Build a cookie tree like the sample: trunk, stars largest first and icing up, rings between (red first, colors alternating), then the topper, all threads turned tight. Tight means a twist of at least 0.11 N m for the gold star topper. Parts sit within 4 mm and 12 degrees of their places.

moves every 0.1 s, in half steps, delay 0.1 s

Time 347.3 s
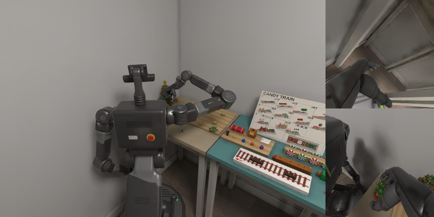C529 R505648535483593467410499543049t515503624i515590625m506544574r490540565l479539559e596634506 L466793516595522476485467407096t515512623i521394624m504394625r487393622l472396602e392716464

R553598472496480500500
R550598480496482500500
R549600483497482499500
R548602486497484499500
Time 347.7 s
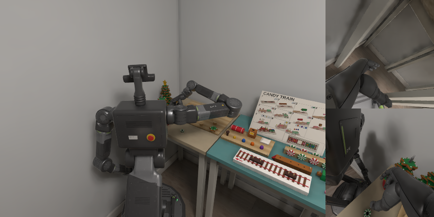C529 R516667528488592462405500530049t515503624i515590625m506543574r490540566l479539559e601639491 L466793516595522476485467407096t515512623i521394624m504394625r487393622l472396602e392716464

R545600487499486498500
R537590490500488500500
R526570495500492500500
R514546498
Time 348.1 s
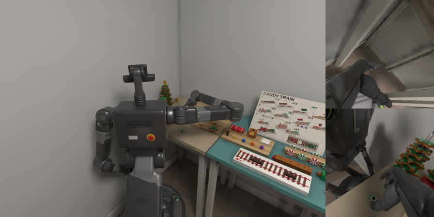C529 R525686525491591460402500520049t515503624i515590625m506543574r490540566l479539559e602641483 L466793516595522476485467407096t515512623i521394624m504394625r487393622l472396602e392716464

R504522500499498498500
hold
hold
hold
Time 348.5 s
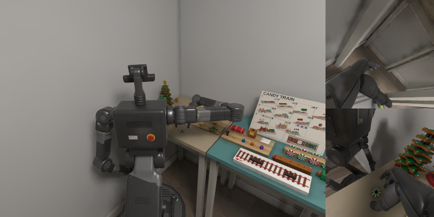C529 R527692525492591460402500518049t515503624i515590625m506543574r490540566l479539559e602641483 L466793516595522476485467407096t515512623i521394624m504394625r487393622l472396602e392716464

hold
R500510500t500504500i500497500
R500524500t500509500i500492500
R500534500t500513500i500488500
R499534503t500512500i500488500
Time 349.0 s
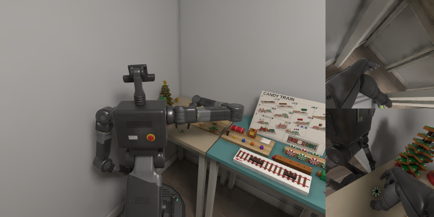C529 R527694525493591460402500518043t515507624i515587625m506543574r490540566l479539559e602642483 L466793516595522476485467407096t515512623i521394624m504394625r487393622l472396602e392716464

R499526503t500510500i500488500
R499518503t500509500i500488500
R498508501t500508500i500488500
R498500501t500509500i500494500
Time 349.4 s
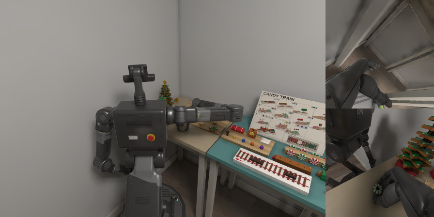C529 R528700525492591460402500518020t515522624i515570626m506543574r490540566l479539559e601643483 L466793516595522476485467407096t515512623i521394624m504394625r487393622l472396602e392716464

R498488501t500506500i500497500
R497472503t500503499i501493498m500500499
R494446507t501506498i502487497m500500497r500500497l500500497
R488426512t500503499i501491498
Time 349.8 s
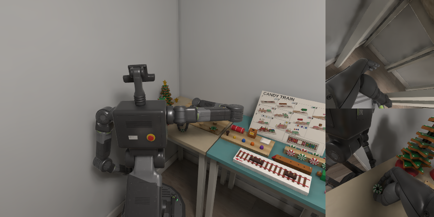C529 R527697525493591460402500518014t515525624i515566625m506543573r490540566l479539559e602642483 L466793516595522476485467407096t515512623i521394624m504394625r487393622l472396602e392716464

R480408520t501506499m500500497r500500497e499490522
R473400527500500500500t501508498m500500497r500500497l501501498e495490539
R467396534m500500497l501501498
R466398537m500500497r500500497l500501498
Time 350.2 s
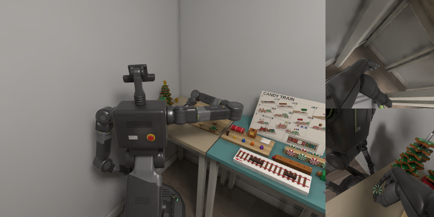C529 R524682528493592460402500518015t515524624i515564625m506543570r490540562l479540556e601641487 L466793516595522476485467407096t515512623i521394624m504394625r487393622l472396602e392715464

R462398538t500507499m500500497l500500498
R460400539i501493498m500500497r500501498l500500498
R457404542t500509499i501491498r500501498l500501498
R454404546t501508498i501493498m500501498e469472583
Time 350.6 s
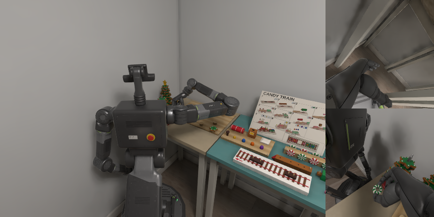C529 R518662535493591460402500518015t515524624i515564625m506544566r490540559l479540553e598639501 L467793516595522476485467407096t515512623i521394624m504394625r487393622l472396602e392715464

R449410548r500501499
R444418552t501506499i501494499
R434428559
R430440565t500507499i501493498m500500501
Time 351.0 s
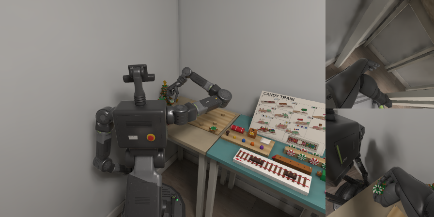C529 R508644544493591460402500518015t516525624i515564625m506544564r490542558l478542552e590633518 L466793516595522476485467407096t515512623i521394624m504394625r487393622l472396602e392716464

R429456563t500509498i501491497m500501500r499501499
R437472556t500510498i501490497m500500499e441474560
R456492539t501512497i501489497l500500499e463486536
R476506521t501513497i502487497m500500499r500501499e483498516
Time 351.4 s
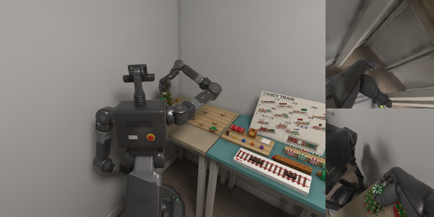C529 R494635557493591460402500518015t515525624i515564625m506545564r490542557l478542552e576627535 L466793516595522476485467407096t515512623i521394624m504394625r487393622l472396602e392715464

R492510508t501512497i502489497e497504503
Rt501506499i501493498
Rm500500501
R498500501r500499501l501500501
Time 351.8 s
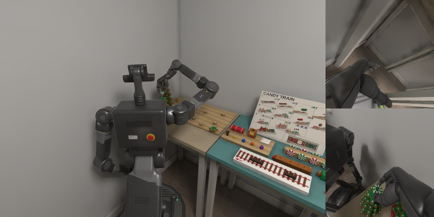C529 R493636559493591460402500518015t516525624i515564625m506545563r490543556l478542551e576627535 L466793516595522476485467407096t515512623i521394624m504394625r487393622l472396602e392715464

Ri501494499
Rm500500501
R494502501
R494506501
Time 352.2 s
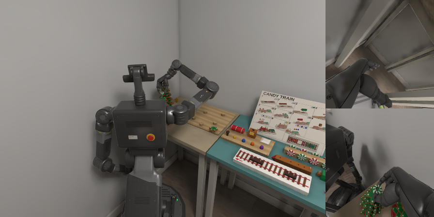C529 R492636559493591460402500518015t516525624i515565626m506545564r490542557l479542552e576627536 L466793516595522476485467407096t515512623i521394624m504394625r487393622l472396602e392715464

R494514501
R498520501
R500524500
R500526500
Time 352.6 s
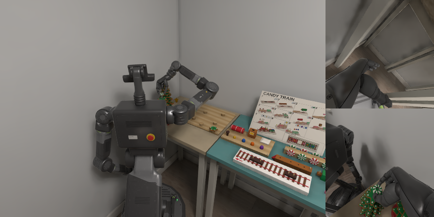C529 R492639559493591460402500518015t516525624i515565626m506545564r490542557l479542552e576629536 L466793516595522476485467407096t515512623i521394624m504394625r487393622l472396602e392715464

R500528500
R498528501
R498524501
R498516501
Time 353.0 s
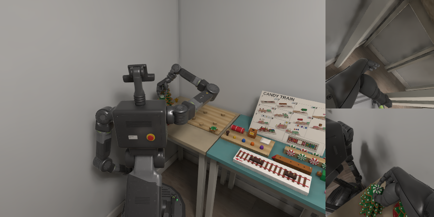C529 R492644559493591460402500518015t516525624i515565626m506545564r490542557l479542552e577632535 L466793516595522476485467407096t515512623i521394624m504394625r487393622l472396602e392715464

R500508500
hold
hold
Rt500503499i500496499
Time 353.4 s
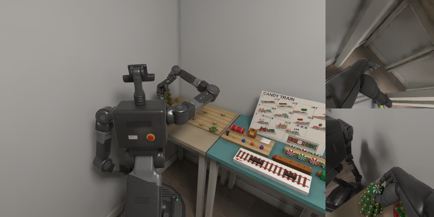C529 R492647559492591460402500518015t516524624i515565626m506545564r490542557l479542552e577633535 L466793516595522476485467407096t515512623i521394624m504394625r487393622l472396602e392715464

R498502501t500499500i500499500
Ri500501500
R498498501t500499500i500502500
R500486500t500498500i500503500
R501472502t500497500i500504500
R511460506500502500500t500492500i500510500m500500502r500499502l500499502
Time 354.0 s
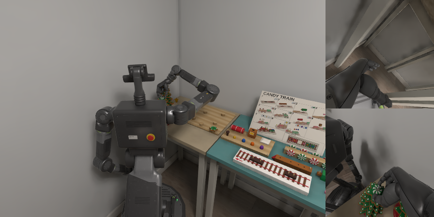C529 R492645559493591460402500518019t516522624i515567626m506545565r490542557l479542552e577633535 L466793516595522476485467407096t515512623i521394624m504394625r487393622l472396602e392716464

R526456510500504500500t500487500i500514500m500499506r500499504l500500503e507476491
R550460515500508500500t500484500i500517500m500499507l500498505
R575472518500512500500t499483500i500517499m500500506l500499503
R595496507500516500500t499487500i500514499m500500504r500500502
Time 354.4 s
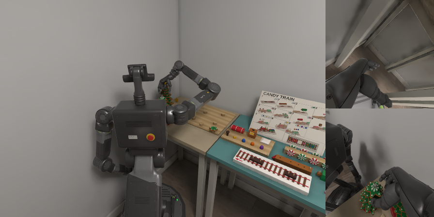C529 R498638561491591460402500522041t516508624i515584626m506544571r490541561l478540556e578629533 L466793516595522476484467407096t515512623i521394624m504394625r487393622l472396602e392715464

R605520491500518500500t500493500r500500502l500500502
R603540475500516500500t500498500i500503500r500500502
R597550467499516498500r500500502e562524401
R594556461499516498500r500500502l501500501e556520393
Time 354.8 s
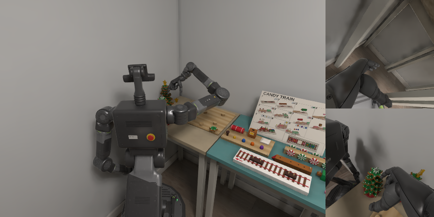C529 R518642559486591462406499533056t515498624i515595625m506544574r490541563l478540558e589633520 L467793516595522476485467407096t515512623i521394624m504394625r487393622l472396602e392715464

R591556458499516498500e549516387
R589556455500518500500
R589556453500518500500r500499501l500499501
R590556450500520500500
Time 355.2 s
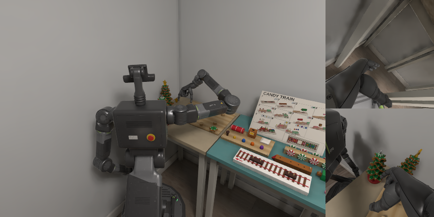C529 R539655549481591464411499546056t515498624i515595625m506544574r490541565l479539559e600637492 L466793516595522476485467407096t515512623i521394624m504394625r487393622l472396602e392716464

R589554448499520498500
R587554445499522498500
R585554444499522498500
R585554444500524500500
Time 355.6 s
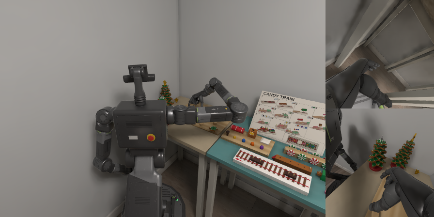C529 R556666538476591467419500558056t515498624i515595625m506544574r490540566l478539560e601635468 L466793516595522476485467407096t515512623i521394624m504394625r487393622l472396602e392716464

R586554443500526500500
R586554443500528500500
R585556444499528498500e473488413
R579556446499528498500e473490429
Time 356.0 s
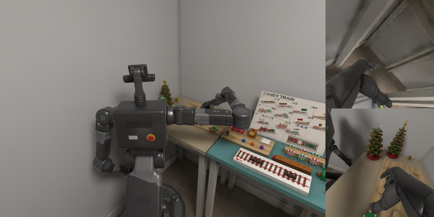C529 R571676527471591472429499571056t515498624i515595625m506544574r490540566l478539560e598632452 L466793516595522476485467407096t515512623i521394624m504394625r487393622l472396602e392716464

R569552453499526498500e477490447
R549546463497520499500e482490464
R526532480e491500480
R508518494500504500500
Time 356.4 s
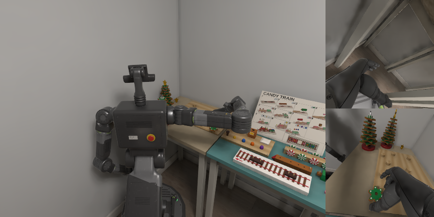C529 R583686518467591476441500581056t515498624i515595625m506544574r490540566l478539560e593630441 L466793516595522476485467407096t515512623i521394624m504394625r487393622l472396602e391716464

R503506501
hold
hold
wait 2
R499510503t500505500i500494500
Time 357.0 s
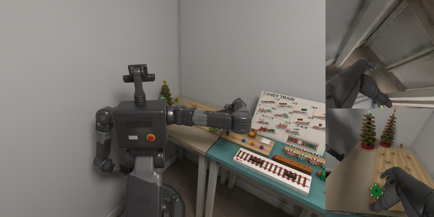C529 R584687518467591477442500581056t515498624i515595625m506544574r490540566l478539560e593630440 L466793516595522476485467407096t515512623i521394624m504394625r487393622l472396602e392716464

R499520503t500511500i500488500
R497530503t500511500i500487500
R497530503t500511500i500488500
R499526503t500510500i500488500
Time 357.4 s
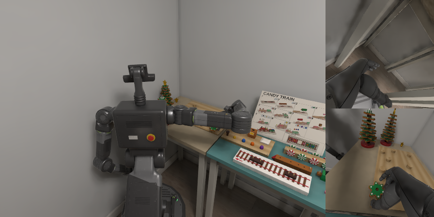C529 R584692518466591476442500581039t515509625i515582625m506544574r490540566l478539560e594631441 L466793516595522476485467407096t515512623i521394624m504394625r487393622l472396602e392716464

R499514503t500510500i500488500
R499506503t500509500i500493500
R496498502t500509500i500495500
R498484501t500502499i500496499
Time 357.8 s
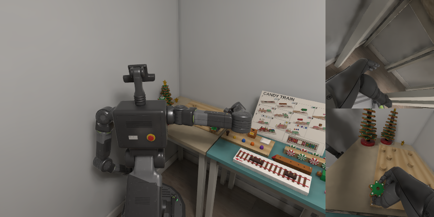C529 R584695518466591476442500581024t515519625i515572626m506544574r490540566l478539560e594631442 L466793516595522476485467407096t515512623i521394624m504394625r487393622l472396602e392716464

R496468502t501508498i502487497m500500498r500500498l501501498
R488450507t502516496i503479494m500500497r500500497
R475440513t502520496i503480494m500500497r500500497l501500497
R449434524t502522495i502479494m500500497r500500497l501500497
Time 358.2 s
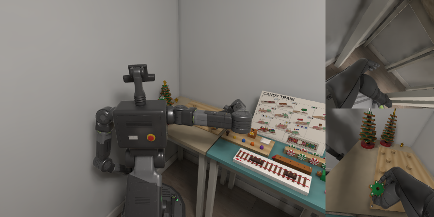C529 R582686519467591477442500581023t515519624i516569625m506544571r490540563l479539558e593630441 L466793516595522476485467407096t515512623i521394624m504394625r487393622l472396602e392716464

R427432532m500500497r500500497
R408430540m500500497r500500497l500500498
R403430542m500500497r500500497l500500498
R401432543500502500500
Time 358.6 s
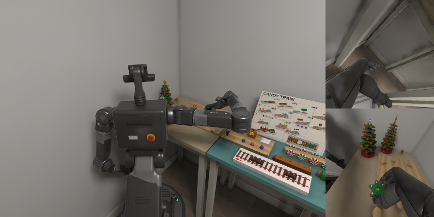C529 R569675525467591476442500581022t515519624i515569625m507544568r490540560l479539555e594629442 L466793516595522476485467407096t515512623i521394624m504394625r487393622l472396602e392716464

R404434544m500500497r500501497l500501498
R403434542500504500500
R402434545
R401436543501504502500t501521495m500501498r499501499l500501498
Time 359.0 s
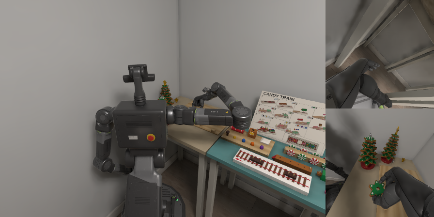C529 R550662533467592477443500582022t515519624i515569625m507544565r490541557l479540553e597630450 L466793516595522476485467407096t515512623i521394624m504394625r487393622l472396602e392716464

R401436543501506502500
R403436542
R402436545498506501500r500502499l500501500
R400436546498508501500e497518649
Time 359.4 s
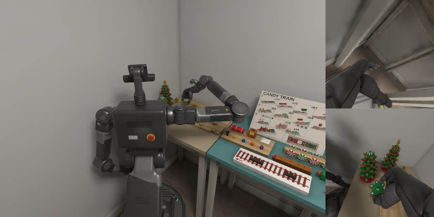C529 R531650541466592478445500584023t515519624i515569625m507545563r490541557l478541551e602634469 L466793516595522476485467407096t515512623i521394624m504394625r487393622l472396602e392716464

R400440546501512502500e480504646
R395444545501516502500e466486643
R395456543500520500500
R395470543500526500500
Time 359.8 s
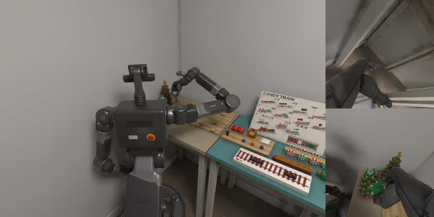C529 R511638550464591481453500588023t515519624i515569625m507545563r490543556l478542551e599635499 L466793516595522476485467407096t515512623i521394624m504394625r487393622l472396602e392715464

R403484542501528502500
R427500532501522502500
R454510520501516502500
R482512508
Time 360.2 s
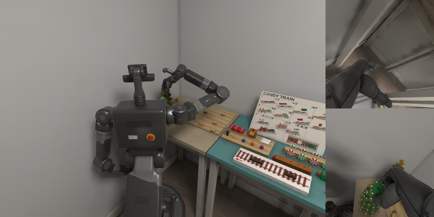C529 R494636558462591487467500594023t515519624i515569625m507545563r490543556l478542551e589630520 L466793516595522476485467407096t515512623i521394624m504394625r487393622l472396602e392715464

R494504502
hold
hold
hold
R495502504501500502500
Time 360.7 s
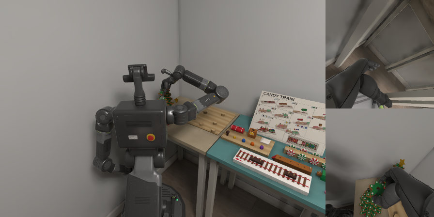C529 R493637558461591488469499595023t515519624i515569625m507545563r490543556l478542551e587630522 L466793516595522476485467407096t515512623i521394624m504394625r487393622l472396602e392715464

R493504505503500503500
R495512504
R496518502
R498524501
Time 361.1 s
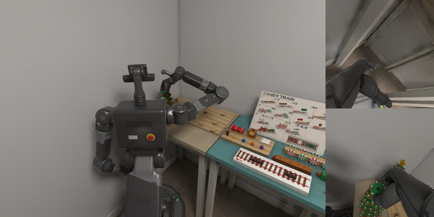C529 R493639559460591489469498595023t515519624i515569625m507545563r490543556l478542551e588632522 L466793516595522476485467407096t515512623i521394624m504394625r487393622l472396602e392715464

R498524501
R499524503
R499522503t500520496
hold
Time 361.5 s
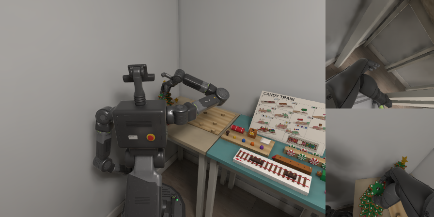C529 R493644559460591489469498595023t515519624i515569625m507545563r490543556l478542551e589634521 L466793516595522476485467407096t515512623i521394624m504394625r487393622l472396602e392715464

R498504501
hold
hold
R498500501t501511498i502489497
R498502501t501500500i500499500
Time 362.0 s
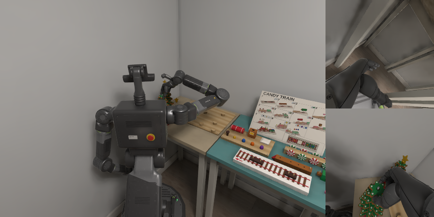C529 R492645559460591489469498595023t514519624i515569625m507545563r490543556l478542551e589634520 L466793516595522476485467407096t515512623i521394624m504394625r487393622l472396602e392715464

R498500501t500499500i500501500
R499496503t500499500i500501500
R499484503t500498500i500502500
R499472503t500498500i500502500
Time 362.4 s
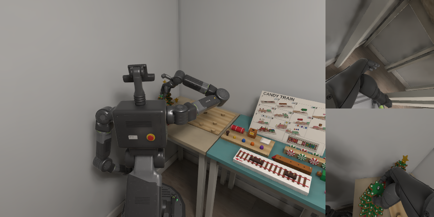C529 R493645559460591489469498595026t515517624i515571625m507545563r490543556l478542551e589634521 L466793516595522476485467407096t515512623i521394624m504394625r487393622l472396602e392715464

R502462504499502498500t500492500i500511500m500499504r500498504l501498502
R509460511501506497500t500488500i500515500m500498507r500499503l500499503
R527472532502514495500t500485500i500518500m500498507r500498507l501498505e500478496
R547488554502520490500t500484500i500517500m500500506l500499504
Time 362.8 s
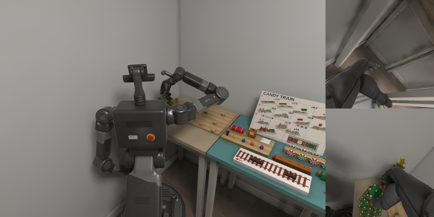C529 R493639559460591490471498596038t514510624i515581625m507543567r490542559l478541553e588632522 L466793516595522476485467407096t515512623i521394624m504394625r487393622l472396602e392715464

R562506573502526488500t501483499i501517499m500501504r500500504
R567516584501528487500i501513498m500501503r500500502l500500502
R562524593501526487500r500500502
R555526596502522484500l501500502
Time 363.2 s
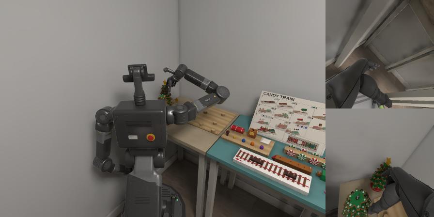C529 R505639572465594497486498599069t515490623i515604624m507544573r490541564l478540557e589630520 L466793516595522476485467407096t515512623i521394624m504394625r487393622l472396602e392715464

R547530599502518484500r500500502
R542534602500516485500m500500501
R537536606501514487500e477504532
R533536606501512487500
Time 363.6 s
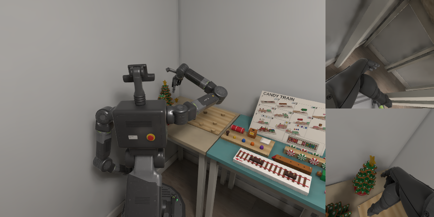C529 R515645591475597500499499600070t515488623i516602625m507544574r490541566l479540559e586632525 L466793516595522476485467407096t515512623i521394624m504394625r487393622l472396602e392715464

R531534607502510488500
R529534607500508489500
R525536609500508489500
R523538608500508489500
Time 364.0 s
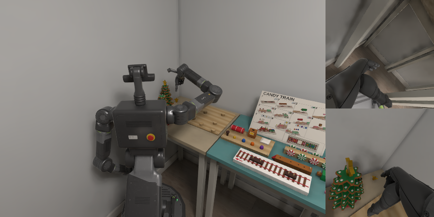C529 R523652612482598501506500600070t515488623i516603625m507544574r490541566l479540559e580633532 L466793516595522476485467407096t515512623i521394624m504394625r487393622l472396602e392715464

R517544606502508488500e445502548
R511552602502506488500
R499564588501504487500
R487580571501502487500
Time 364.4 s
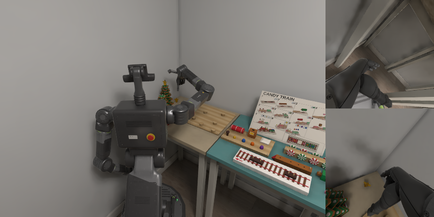C529 R527660632489599501510500599070t515488623i516603625m507544575r490541566l479540559e569634542 L466793516595522476485467407096t515512623i521394624m504394625r487393622l472396602e392715464

R478592549501502487500
R474592531502500488500
R479572516500500491500
R485546506
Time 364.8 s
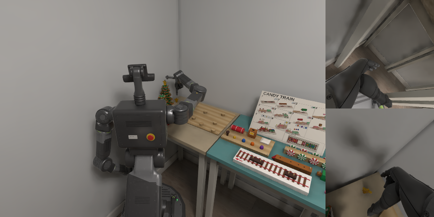C529 R524679643498600500512501599070t515488623i516603625m507544575r490541566l479540559e557641549 L466793516595522476485467407096t515512623i521394624m504394625r487393622l472396602e392715464

R492520501
hold
hold
R500498500
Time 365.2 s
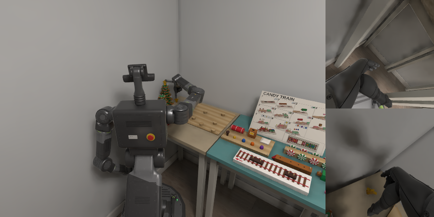C529 R523684644500600500512500599070t515488623i516603625m507544575r490541566l479540559e556643549 L466793516595522476485467407096t515512623i521394624m504394625r487393622l472396602e392715464

hold
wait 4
R499498498
hold
hold
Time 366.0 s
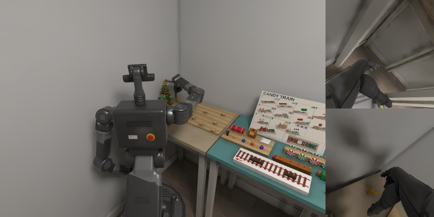C529 R523684644500600500512500599070t515488623i516603625m507544575r490541566l479540559e556643549 L466793516595522476485467407096t515512623i521394624m504394625r487393622l472396602e392715464

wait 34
Ri501503499m499500503
Ri503503499m499503519
Ri506503499m498524541
Ri507503499m500547544
Ri505504499m501558529
